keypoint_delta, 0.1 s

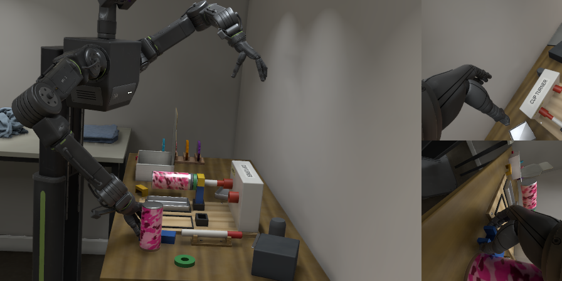R -149 607 1413, 51 86 -1, 3 -1 100, 37, tips 12 12 105, 18 61 106, 4 61 107, -11 60 103, -23 60 92. L 139 149 1715, 0 100 0, -97 0 25, 81, tips 13 10 103, 18 -89 104, 3 -90 105, -11 -90 102, -24 -88 86. Base. Camera 624, 2 22 98, 100 -9 0

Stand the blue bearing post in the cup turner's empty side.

R500500500501501516500501483t503532490i499489496m500495497r500497499l500500500 L500500500500500500500500500 B500500500
